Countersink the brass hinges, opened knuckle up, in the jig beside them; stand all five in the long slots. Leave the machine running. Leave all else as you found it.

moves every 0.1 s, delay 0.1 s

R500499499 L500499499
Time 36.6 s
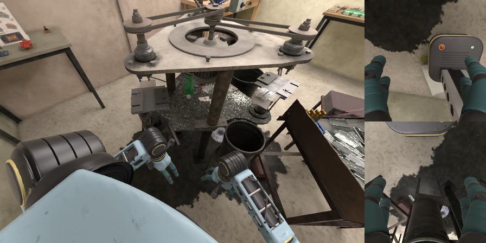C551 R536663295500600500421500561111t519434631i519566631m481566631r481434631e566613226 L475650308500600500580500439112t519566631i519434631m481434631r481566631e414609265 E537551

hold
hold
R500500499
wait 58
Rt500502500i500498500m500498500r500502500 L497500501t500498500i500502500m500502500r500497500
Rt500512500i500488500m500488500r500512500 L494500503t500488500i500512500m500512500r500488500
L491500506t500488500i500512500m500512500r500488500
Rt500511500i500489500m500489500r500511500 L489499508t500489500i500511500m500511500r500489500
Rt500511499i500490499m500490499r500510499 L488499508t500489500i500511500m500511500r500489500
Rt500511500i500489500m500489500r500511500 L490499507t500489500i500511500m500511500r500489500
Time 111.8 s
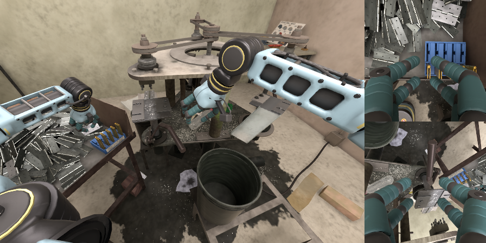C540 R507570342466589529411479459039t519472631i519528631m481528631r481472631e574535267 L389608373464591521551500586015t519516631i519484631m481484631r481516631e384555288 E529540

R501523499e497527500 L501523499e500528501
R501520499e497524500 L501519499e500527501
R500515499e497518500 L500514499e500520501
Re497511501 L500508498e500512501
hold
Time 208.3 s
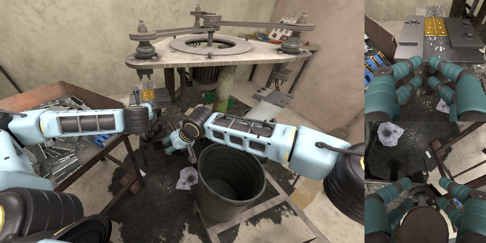C540 R490609345467589533411483457039t519472631i519528631m481528631r481472631e561547274 L456587374481547586598500522008t518512631i519488631m481488631r481512631e393555306 E529540

R512451496e514477494 L506499510503500501500
R518446489e522471491 L510499522505500502500
R521447487e524471489 L509501536506500502500
R525449489e524475488 L505502545505500501500
R531450494500500501500e522479488 L500503551
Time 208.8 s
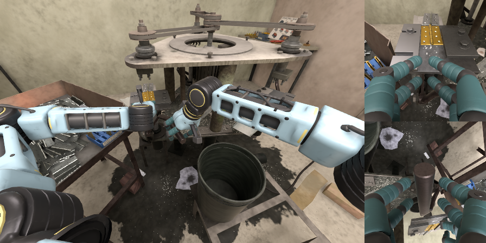C540 R495588344466589530411480460039t519472631i519528631m481528631r481472631e566537270 L458587382480543588597500522008t518512631i519488631m481488631r481512631e398553311 E529540

R536451498 L496502554502501500500e516491514
R535456501 L493501553e513492512
R531463502 L492500550500501500500
R521476501 L491500543498500499500
R511487500 L492502535497500499500
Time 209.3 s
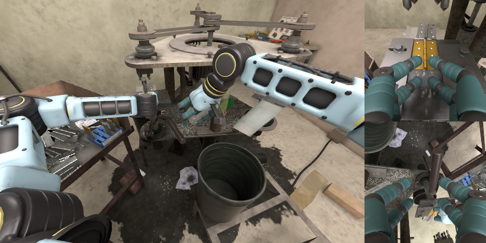C540 R506572344466589530411479460039t519472631i519528631m481528631r481472631e571532267 L457588401480541589598500522008t518512631i519488631m481488631r481512631e402551315 E529540

L494502525
L496502516
hold
L499500503
hold
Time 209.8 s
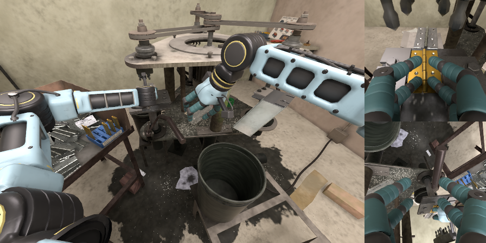C540 R509569344466589529411479460039t519472631i519528631m481528631r481472631e572531266 L454589411480544588597500522008t518512631i519488631m481488631r481512631e406550317 E529540

hold
hold
hold
hold
L500498497
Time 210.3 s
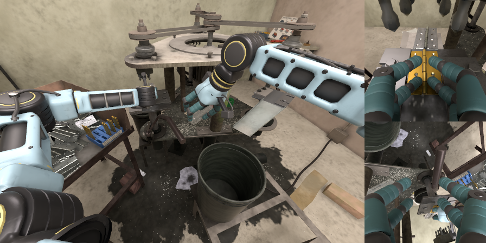C540 R509569344466589529411479460039t519472631i519528631m481528631r481472631e572531266 L454589412480544588598500522008t518512631i519488631m481488631r481512631e406550317 E529540

L500497496
L500497495
L501497496
L501498497
hold
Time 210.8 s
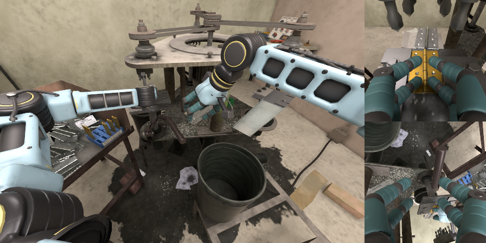C540 R509569344466589529411479460039t519472631i519528631m481528631r481472631e572531266 L454588411480544588597500522008t518512631i519488631m481488631r481512631e405550317 E529540

hold
hold
hold
L500499502
L499500505
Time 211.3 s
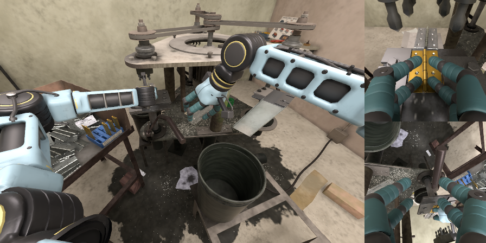C540 R509569344466589529411479460039t519472631i519528631m481528631r481472631e572531266 L454588411480544588598500522008t518512631i519488631m481488631r481512631e405550317 E529540

L498501508
L498502510
L498502508
hold
hold
